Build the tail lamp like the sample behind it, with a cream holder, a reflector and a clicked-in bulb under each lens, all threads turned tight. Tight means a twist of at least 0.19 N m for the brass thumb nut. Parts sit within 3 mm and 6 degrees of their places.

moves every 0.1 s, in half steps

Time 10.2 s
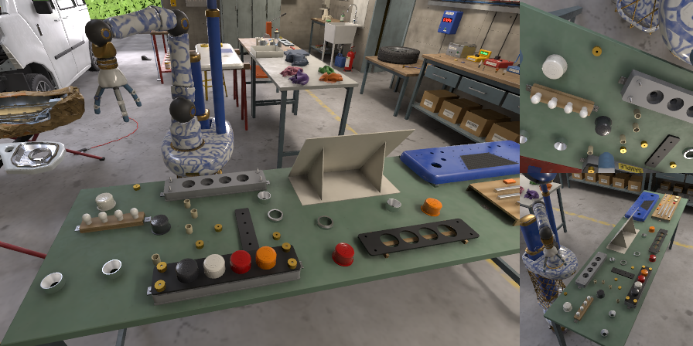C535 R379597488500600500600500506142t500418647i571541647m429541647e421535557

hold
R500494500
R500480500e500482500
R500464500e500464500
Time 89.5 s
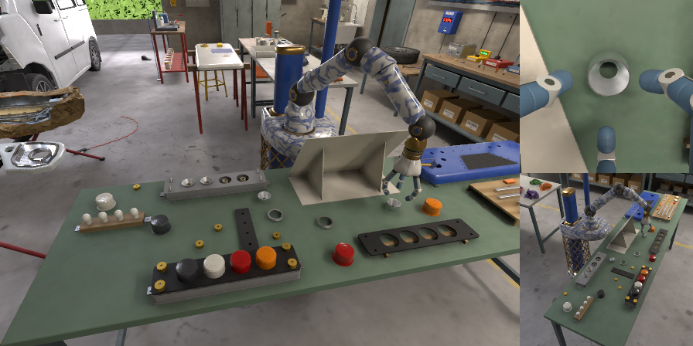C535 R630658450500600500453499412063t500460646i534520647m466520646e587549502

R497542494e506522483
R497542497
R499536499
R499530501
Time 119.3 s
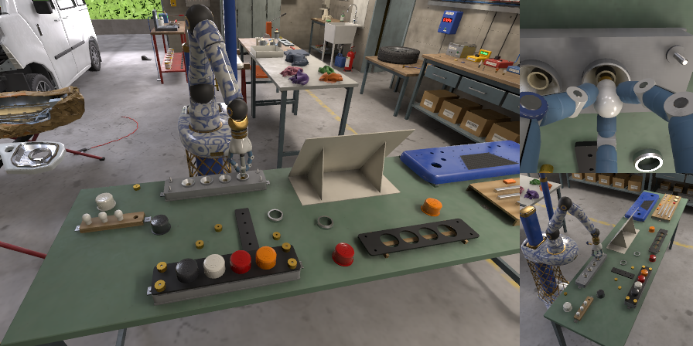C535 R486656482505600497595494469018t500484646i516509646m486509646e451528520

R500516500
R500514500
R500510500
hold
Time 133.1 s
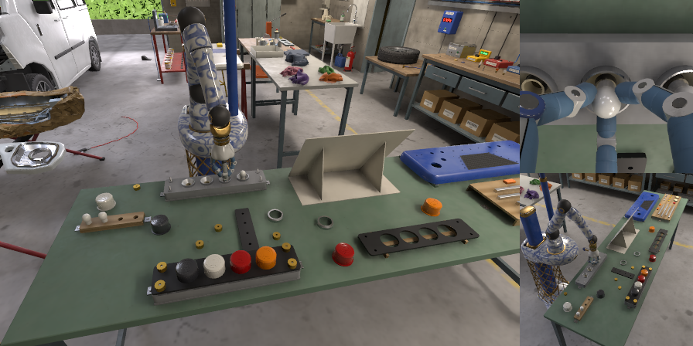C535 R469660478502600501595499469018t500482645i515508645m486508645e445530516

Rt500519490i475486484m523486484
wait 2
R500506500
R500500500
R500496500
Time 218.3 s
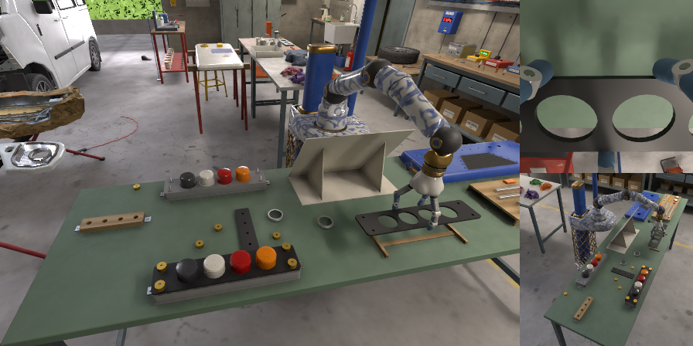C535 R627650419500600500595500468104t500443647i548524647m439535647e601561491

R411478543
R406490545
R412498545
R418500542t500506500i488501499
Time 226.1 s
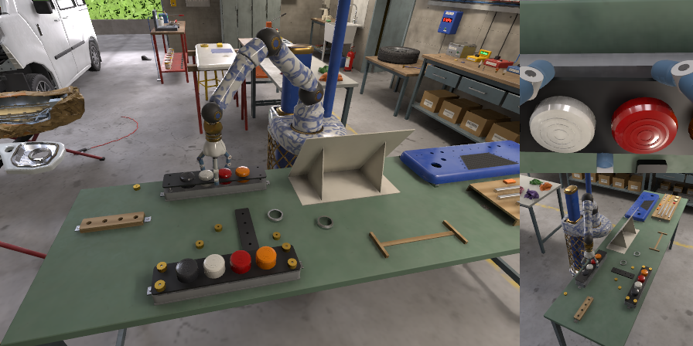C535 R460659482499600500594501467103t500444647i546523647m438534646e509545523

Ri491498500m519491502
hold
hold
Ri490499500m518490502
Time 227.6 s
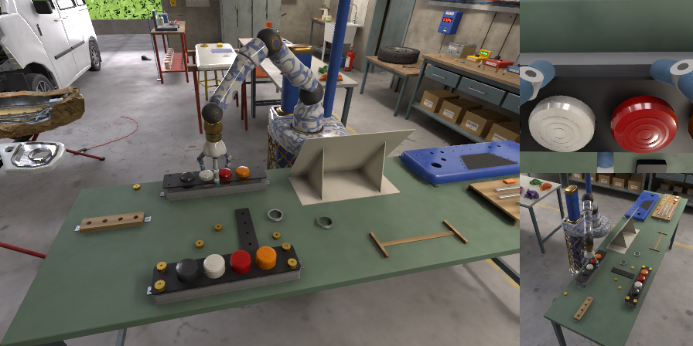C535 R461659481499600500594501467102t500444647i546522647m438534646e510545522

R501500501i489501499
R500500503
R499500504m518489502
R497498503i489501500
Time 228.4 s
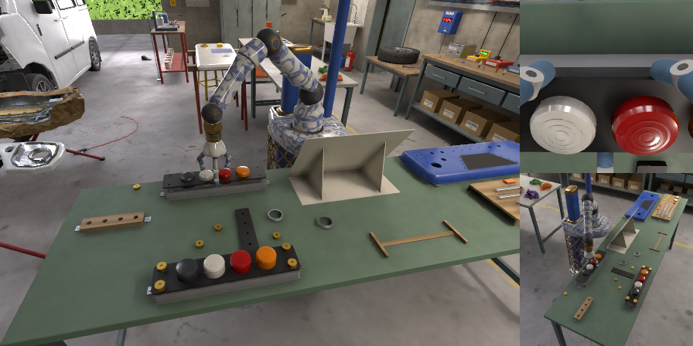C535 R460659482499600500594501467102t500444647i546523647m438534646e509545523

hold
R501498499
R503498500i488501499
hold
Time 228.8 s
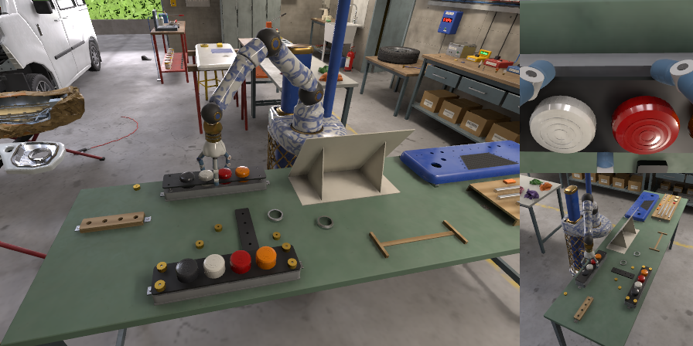C535 R460659481499600500594501467102t500444647i546523647m438534646e510545522

hold
hold
R500502500
R500508500
R500510500
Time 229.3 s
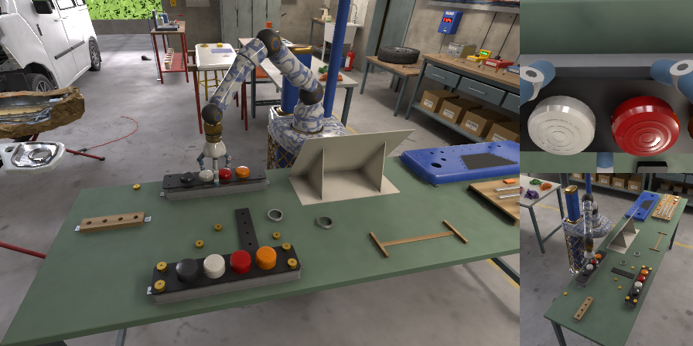C535 R460660481499600500594501467102t500444647i546523647m438534646e509546522

R501510501
R501508501
R500508500
R500508500i489502499
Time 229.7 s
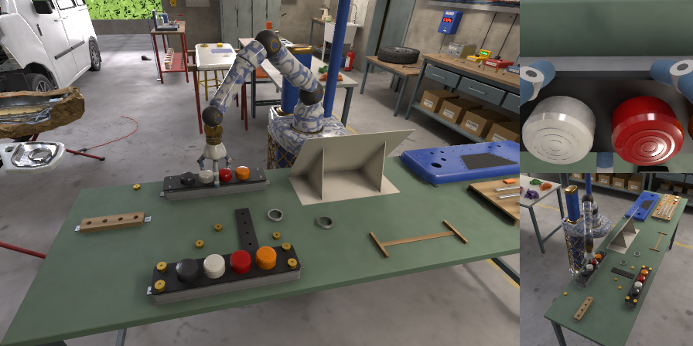C535 R460662481499600500594501467102t500444647i546523647m438534646e509547522

R500506500
hold
R500500500
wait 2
Rt500503500i494500500m511493502
R500500500500500500500t500501500i499500500m502499500
Rt500499500i501501500m499500500
Rt500498500i501501500m499501500
Rt500498500i502502500m499501501
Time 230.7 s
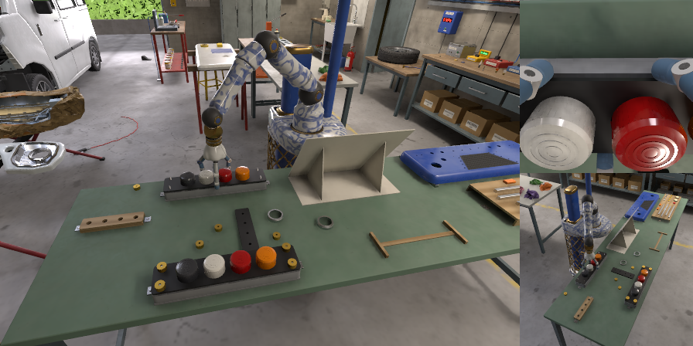C535 R460663481499600500594501467107t500442647i547523647m435536646e508547521

Rt500497500i502502500m499501500
Rt500491500i510508500m495503501
Rt500489500i517513499m495504500
Ri512510499m498502500
Ri505505499m502500500
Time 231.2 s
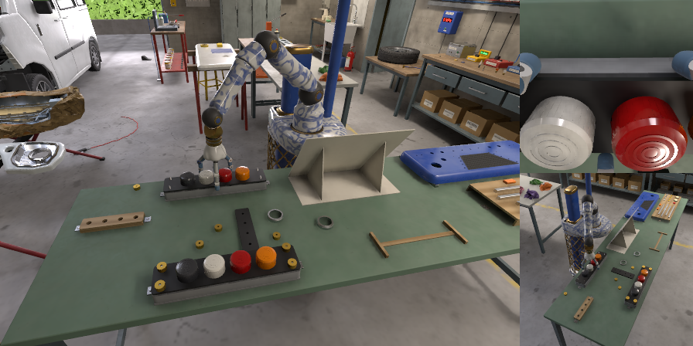C535 R460663481499600500594501467130t500431647i562534647m430539646e508547521

Rt500498499i500501500m504499500
Rm504498500
Rm504498500
Rm504498500
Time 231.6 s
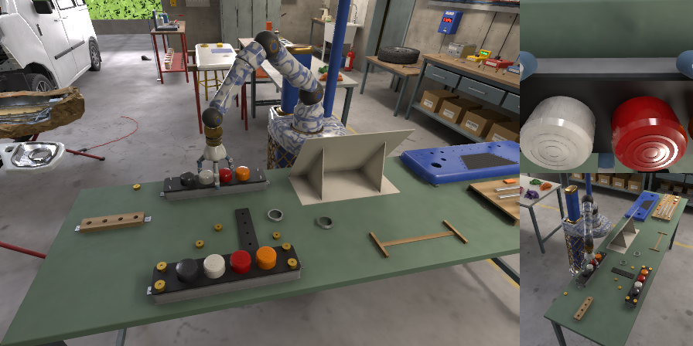C535 R460663481499600500594501467127t500430646i562535646m436537646e508547521

Rm503498500
hold
hold
R500484500
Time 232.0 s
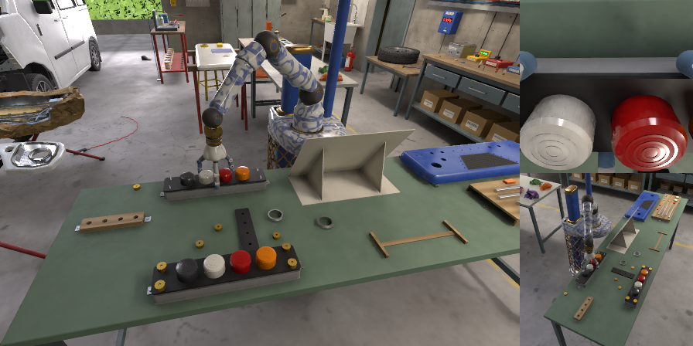C535 R460663481499600500594501467126t500430646i562535646m438536646e508547521

R501466499m502499500
R510444490
R523436475t500502500i497499500m503498500
R541452451500502500500t500508500i492496500m507496500
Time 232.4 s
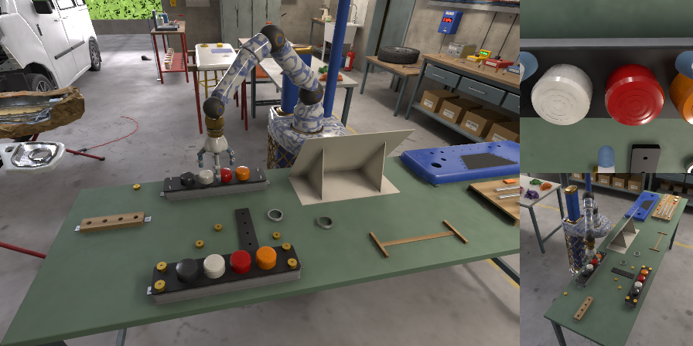C535 R464652478498600500594502467121t500431646i560534646m441534646e513542523

R557478430500506500500t500511500i489494500m511494500
R564494417500508497500t500510500i489494500m511494500
R567498417500506497500t500507500i489494500m511494500
R566500418500504500500t500504500i489494500m511494500
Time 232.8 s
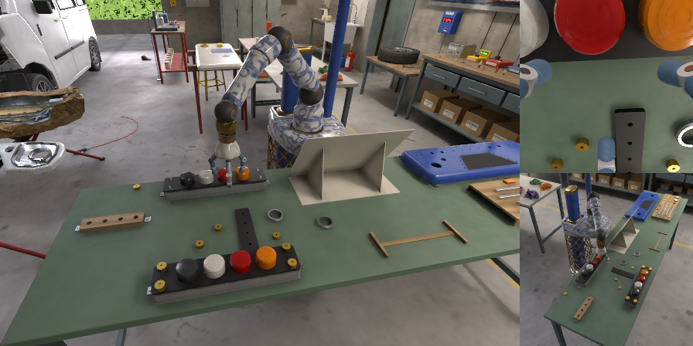C535 R477650461499600500593501463093t500443646i546527646m454527646e519542516

R566500418500506500500t500505500i489494500m511494500
R567500417499506499500t500507500i490494500m511494500
R568500418499506499500t500509500i490494500m510494500
R567500420t500509500i490494500m510494500
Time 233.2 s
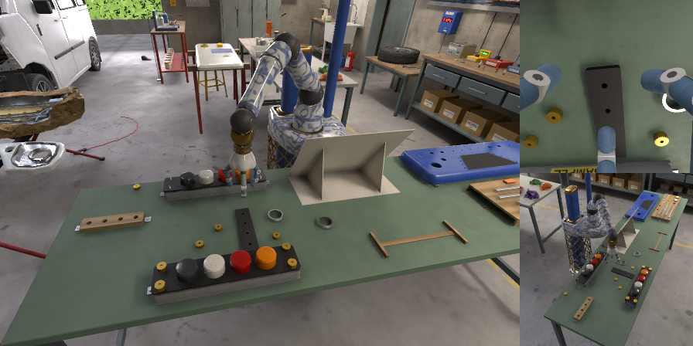C535 R491650443499600500591501459068t500452646i534520647m467519646e525546506

R566500418499504501500t500512500i490494500m510494500
R566500418497506500500t500512500i491495500m504498500
R568500418499506499500t500512500i496498500m504498500
R567500420499506499500t500511500i497498500m503498500
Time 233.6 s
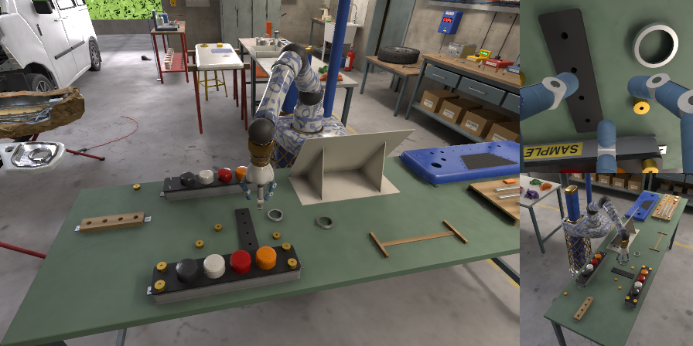C535 R505650426500600500589500455046t500466646i525515647m474515646e531553497

R566502418500506500500t500502500i496497499m505497499
R560512427t500501500i499499500m501499500
R551522438497504500500t500501500
R531530461t500506499i495497499m505497499
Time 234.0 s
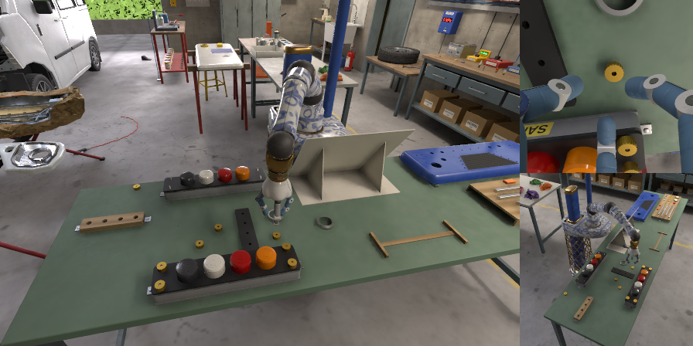C535 R517653412500600500588500452040t500470646i523513646m476514646e537564487

R514532480t500501500i501501500m500500501
R503520494500500500500t500501500i499499500m502499500
R500506500t500500501i503502501m498501501
hold
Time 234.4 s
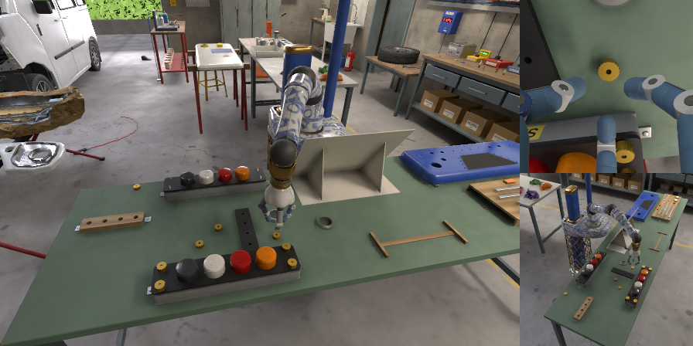C535 R518657410500600500588501452037t500472647i523513646m478513647e538568485

Ri501501500
R500502500
R501512501
R501524501
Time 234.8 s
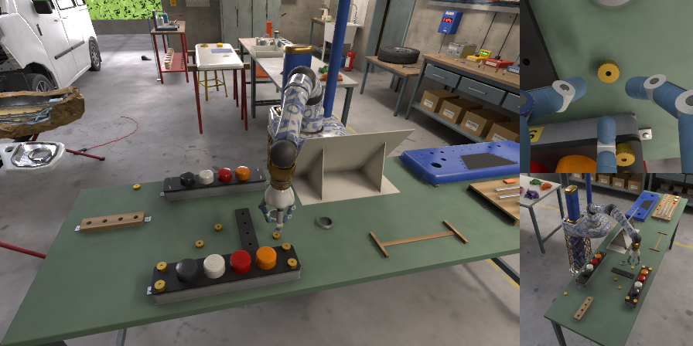C535 R518659410500600500588500452038t500472647i523514646m477513647e538568484

R503538500
R504548501
R504546501
R503538500
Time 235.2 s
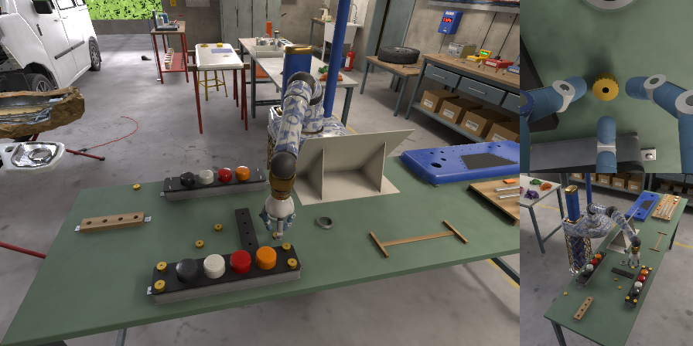C535 R519668411500600501588501452038t500472647i523514646m477513647e537572483

R500530500
R500524500
R500514500
R500504500
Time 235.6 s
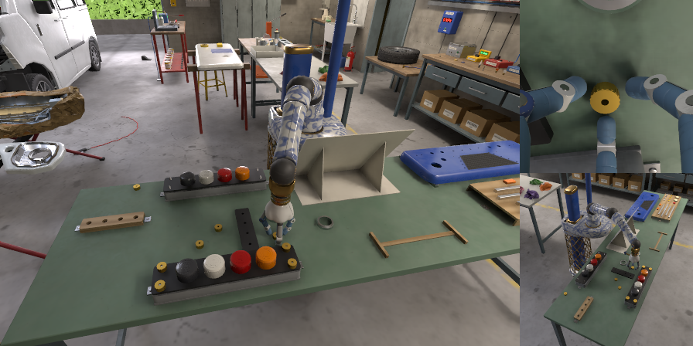C535 R519672411500600500588500452038t500472647i523514646m477513647e537575482

hold
hold
Rt500504500i498499501m503498500
Rt500506500i496498501m505497500
Rt500506500i496497500m505497500
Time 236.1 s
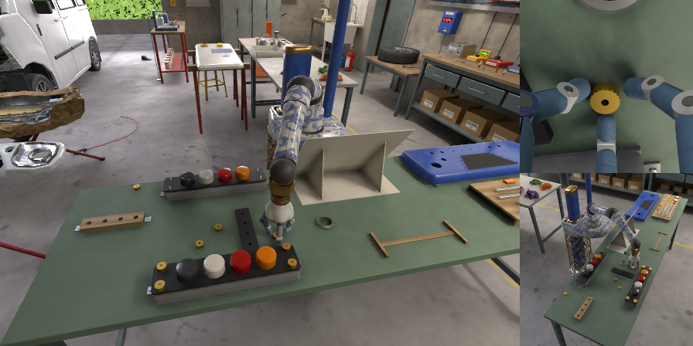C535 R519672411500600500588500452031t500477647i521512647m480512647e537575482

Rt500506500i494497500m505497500
Rt500506500i494497500m505497500
Rt500506500i495497500m505497500
Ri494496499m505497499
Rt500503498i495497497m505497497
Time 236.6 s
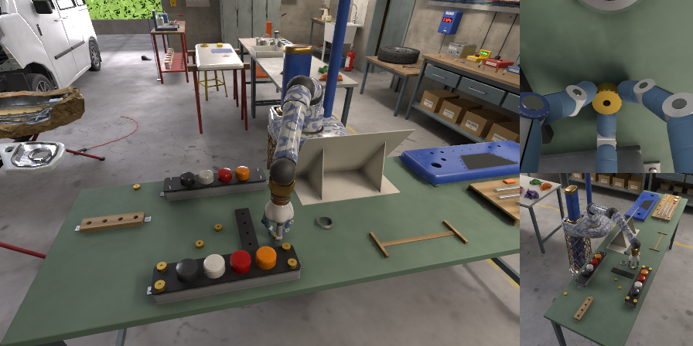C535 R519672411500600500588500452020t500482648i516510648m484509648e537575482

Rt500507496i491495495m508495495
Rt500510495i488493493m512493493
hold
hold
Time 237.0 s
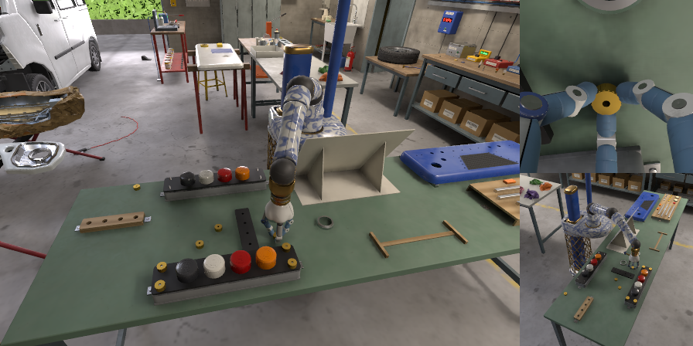C535 R519672411500600500588500452019t500483647i515509647m485509646e537575482

R500484500
R501466501
R500440506
R498420513
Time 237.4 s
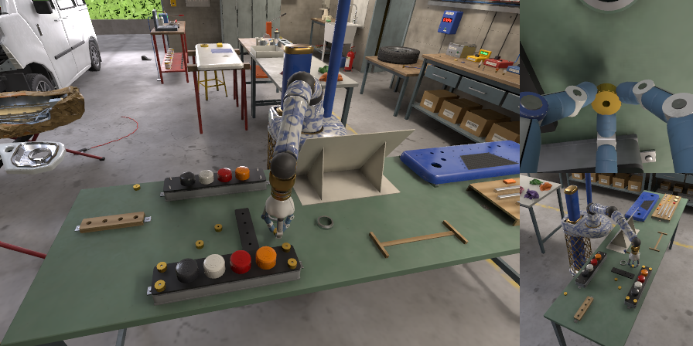C535 R519666411500600500588500452018t500483647i515509647m485509646e538571483

R494410531
R493418549500498500500
R490438561501492499500
R490462564501482499500
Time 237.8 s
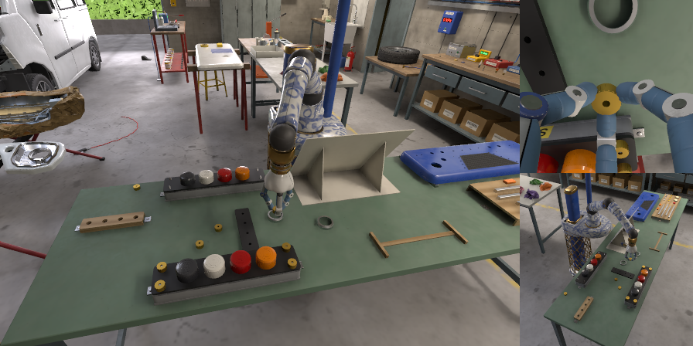C535 R517649420500600500589500454018t500483647i515509647m485509646e537555492

R490482555501474499500
R493492549503468500500
R490496558503464500500
R488498573501464499500i490492495m510493495
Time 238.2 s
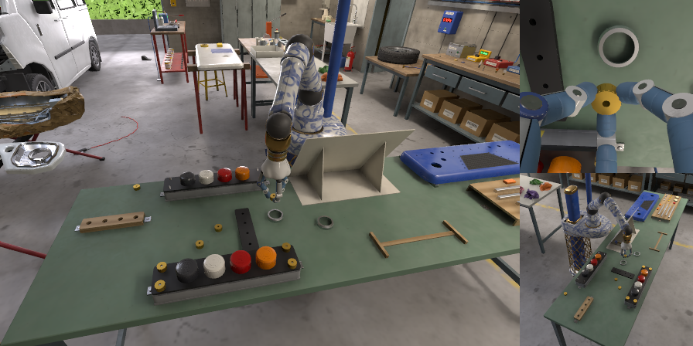C535 R516647432500600500597500475018t500483647i515509647m485509646e536545501

R487498589500466500500
R487500595501466501500
R485500596503464500500
R485500596501464499500
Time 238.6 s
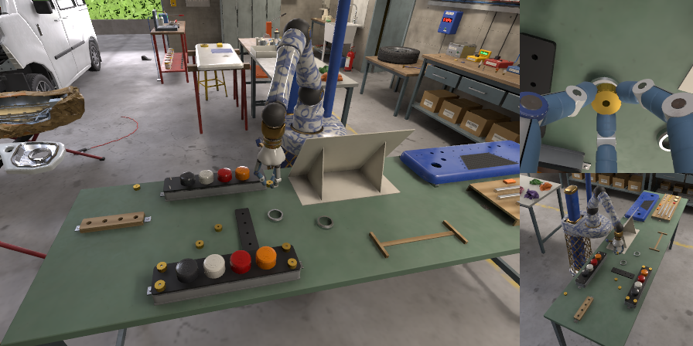C535 R513647451499600500600501501019t500483647i516509647m485508646e534535514

R484498597501466499500
R487498597503466500500
R485500596503466500500
R485500593501466499500
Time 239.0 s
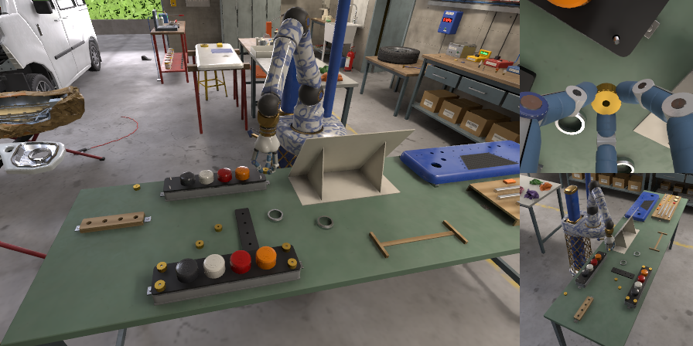C535 R510646472500600499597501526019t500483647i516509647m485508646e534528527

R487500583501468499500
R490502566503472500500
R493512544501482501500
R497520525
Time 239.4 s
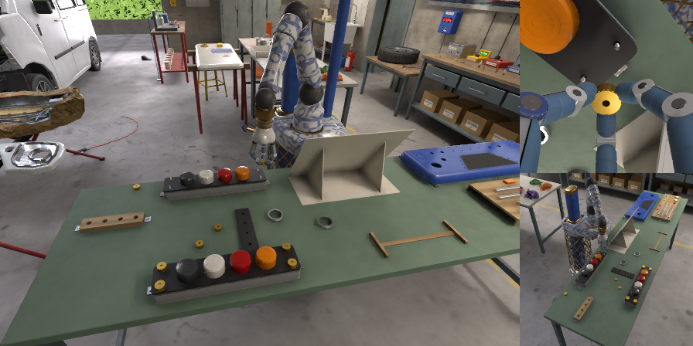C535 R508648486500600499590500544019t500483647i516509647m485508646e535525535

R498514513
hold
hold
hold
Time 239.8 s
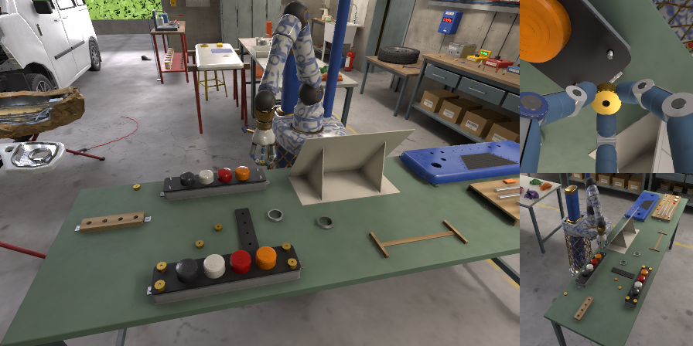C535 R507649488500600500589501545019t500483647i516509647m485508646e534525535

R493504504
R484508513
R479512518
R477514520
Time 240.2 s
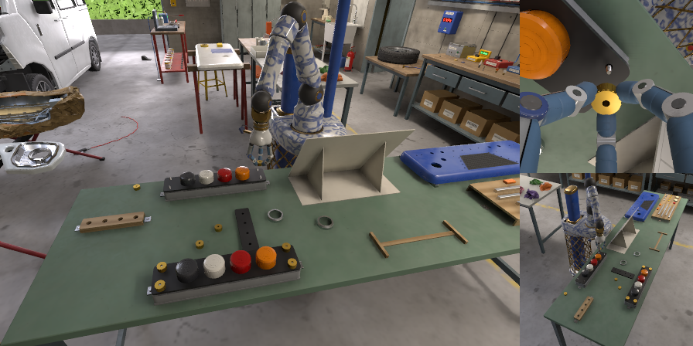C535 R504651491500600500589500545019t500483647i516509647m485508646e532526535

R483516514
R491518506
R497518503
R500516500
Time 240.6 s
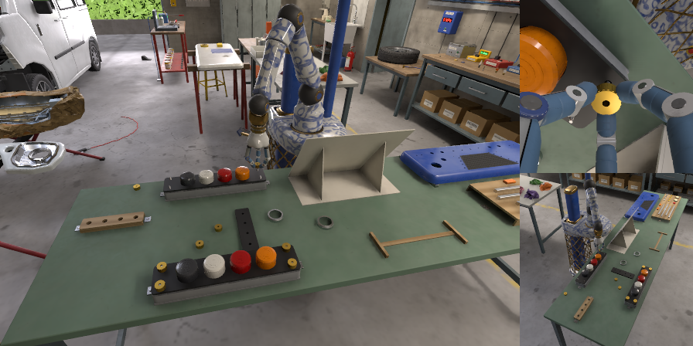C535 R502655492500600500589500545019t500483647i516509647m485508646e529527534

R500510500i489493494m509492495
hold
hold
hold
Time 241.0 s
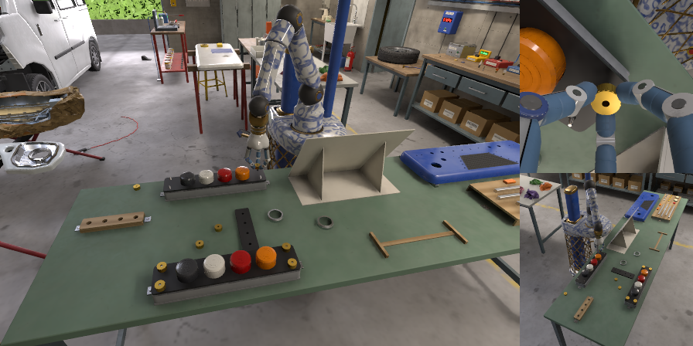C535 R502656492500600500589501545018t500482647i515509647m485508647e529528533

R501502501
R500506503
R497510503
R499510501
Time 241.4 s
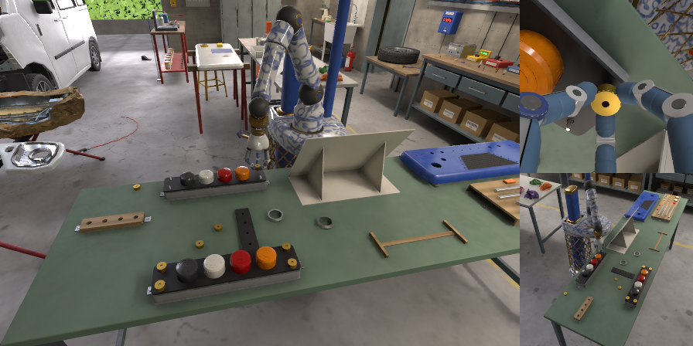C535 R502658492500600500590500545018t500483647i515509646m485508646e528528533

R500500500
Rt500510495i491492495m510493495
hold
hold
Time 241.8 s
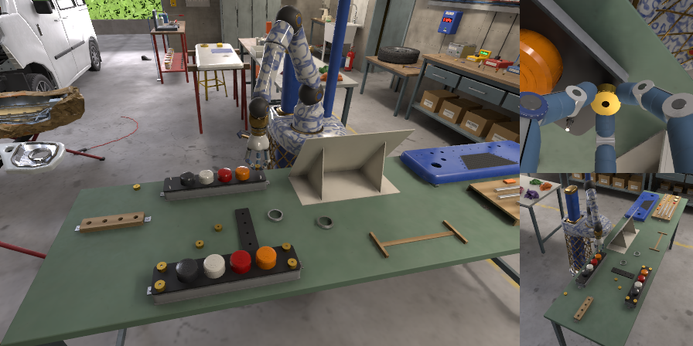C535 R502658492500600500590500545018t500483647i515509646m484508647e528529532

hold
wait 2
R497502500
R499506499
R500510500
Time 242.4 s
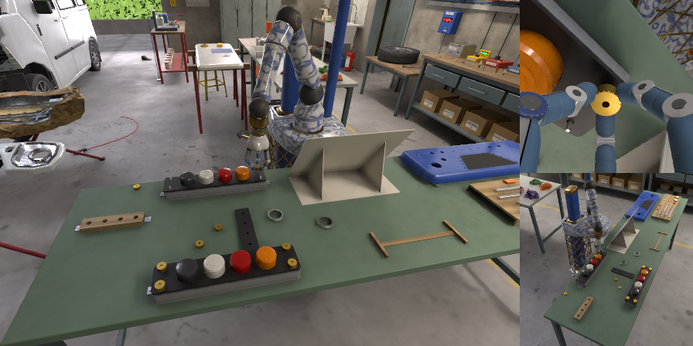C535 R502658492500600500590500545018t500483646i515509646m485508647e528529532

R500512500i492491495m511494494
R500510500
R500500500
hold
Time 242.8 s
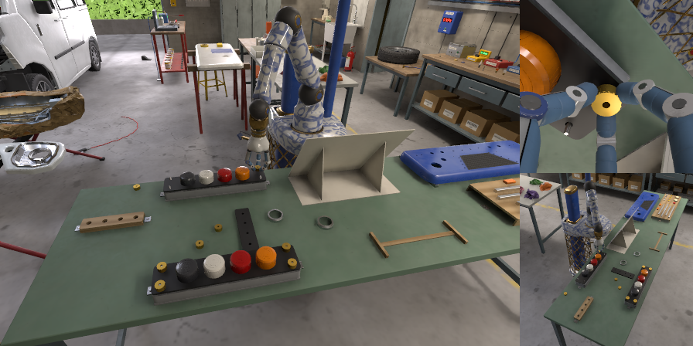C535 R502659492500600500590501545018t500483646i515509646m485509646e527529531

hold
hold
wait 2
R499500501500546500500t500511495i490490494m511492494
R500500503500592500500i489490494m512491494
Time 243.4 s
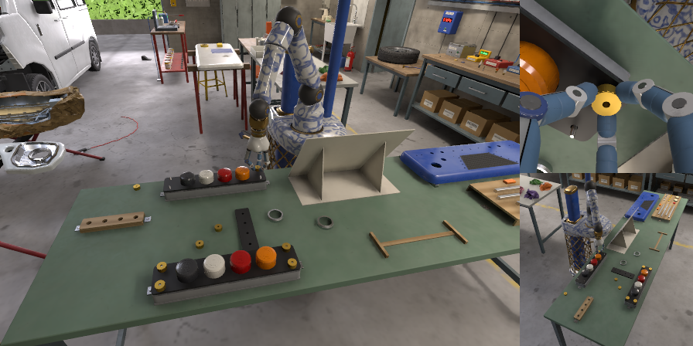C535 R502659492500600500597501524018t500483646i516509646m485509646e528529531

R500500503500612500500t500512495i488490493m512490493
R501500504499614499500i488491493
R503500503499614499500
R504500504500614500500m513491493
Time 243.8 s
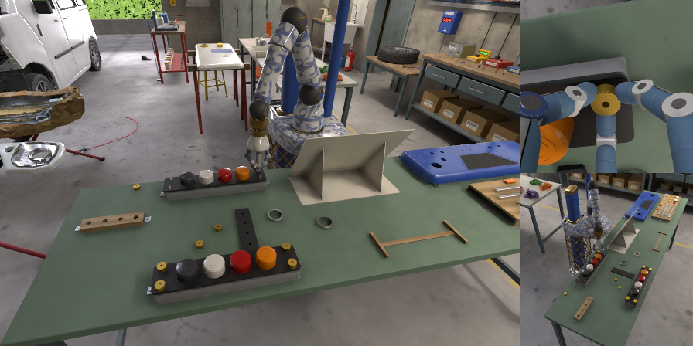C535 R503659492500600500584500445018t500483646i515509646m485508646e532529527

R506500503500614500500
R506500503500614500500
R507500501499614499500
R508500500499614499500
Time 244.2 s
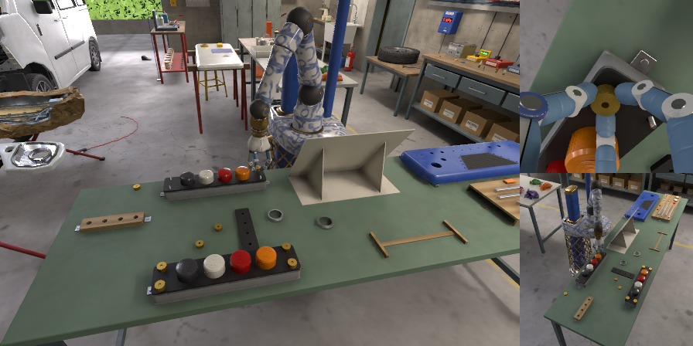C535 R503659492499600500516500401018t500483646i514509646m484508647e537529523

R508500500499614499500
R508500500500614497500
R509500497500614497500
R509500497499614499500
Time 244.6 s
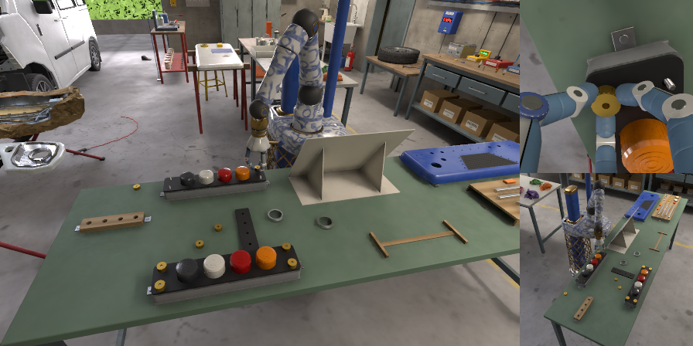C535 R503659492500600500438500422018t500484646i514510646m483509647e541530519

R507500496500614500500i491489494
R507500496500614500500
R507500493499614499500
R506500494499614499500e531512472
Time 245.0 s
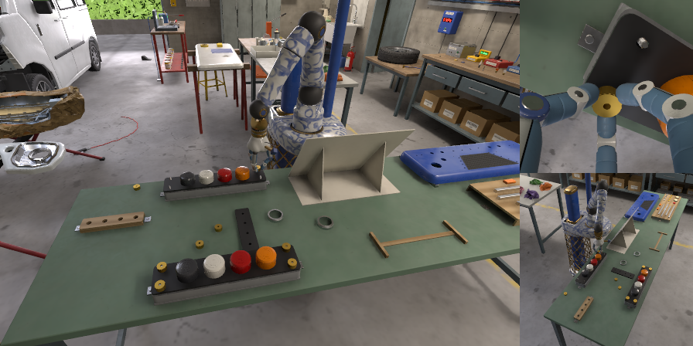C535 R503659492500600500400500494018t500485646i514510646m484510647e546531515

R504500493499614499500
R504498493497614500500
R503500494497614500500
R501500493499612499500
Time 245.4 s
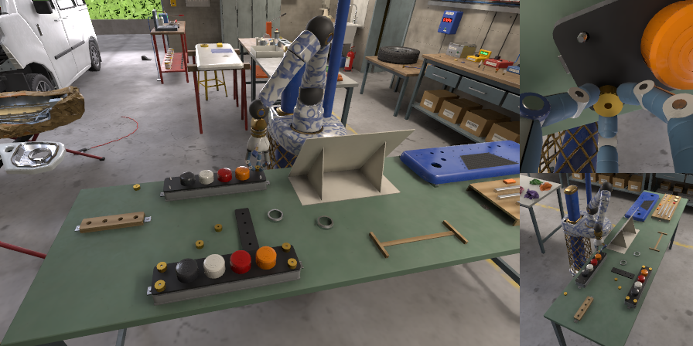C535 R503659492500600500428500569018t500485646i515510647m485511647e553534509

R501498493500612500500
R500498494500614500500t499509495i489489493m514488492
R501500496497614500500
R500498497497606500500t499507496i491492495m510490494
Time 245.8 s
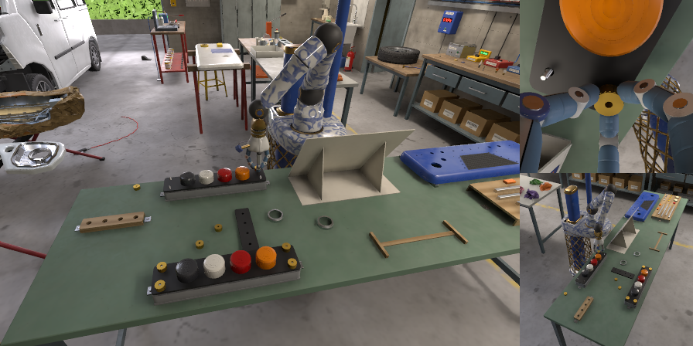C535 R502659492500600500502500600018t500485646i516510647m486511647e559538503

R503492497499568501500t500503499i496497498m503497498
R506486497499520501500t500501500i500501500m499501500
R506486500497460506500t500499500i500501500m498501500
R503492503497414511500t500498500i499501499m497501500
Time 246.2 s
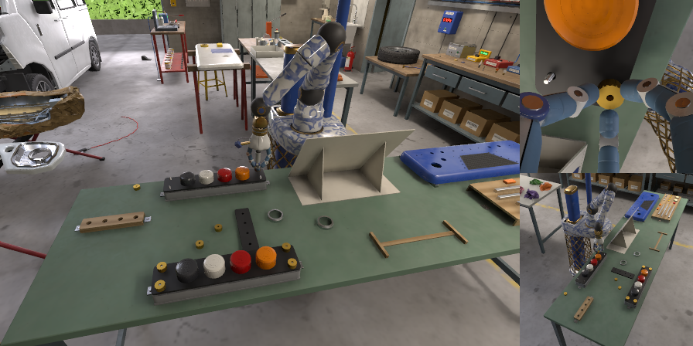C535 R503657492497600498501502600022t500484646i519512648m485512647e561538504

R501498501499392510500t500497500i500500499m497502500
R501500499503388506500t500496500i502501499m497502500
R500500500507388504500m498501500
R500500500507390504500t500497500i501500500m498499500
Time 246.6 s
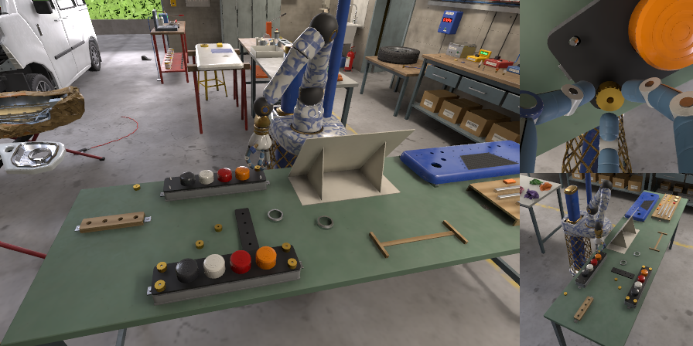C535 R503657492495600497427498569028t500480646i520513647m482514647e556532511

R500500500506390503500i500499500
R500500500506390503500m499498500
R499500501507388504500
R500498500507388504500
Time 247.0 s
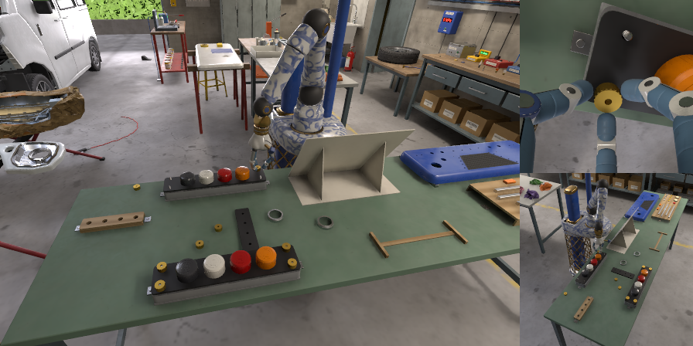C535 R503657492495600497400495494029t500478646i520512647m480512647e550529517

R500498500506390503500
R500500500506390503500
R500500500507390504500
R500500500507390504500
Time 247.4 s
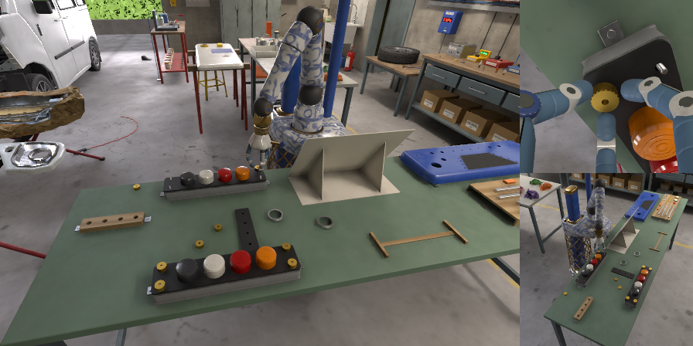C535 R503657492495600497436494423029t500478646i520512647m480511647e545528521

R500500500507390504500
R500500500506390503500
R500500500506390503500
R500500500507388504500
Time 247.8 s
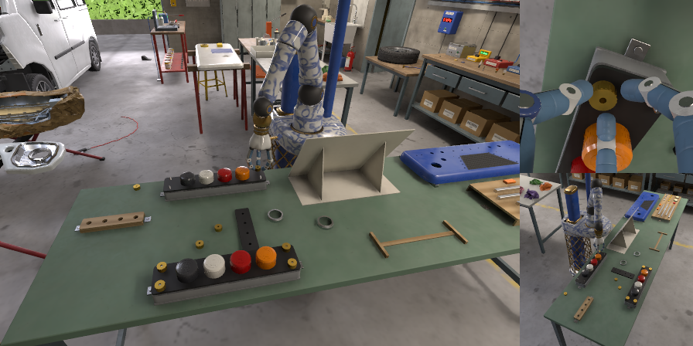C535 R503657492495600497512497401029t500478646i520512647m480511647e540527525

R500500500507388504500
R500500500507390504500
R499500501507390504500t500499501e486498511
R500500500506390503500
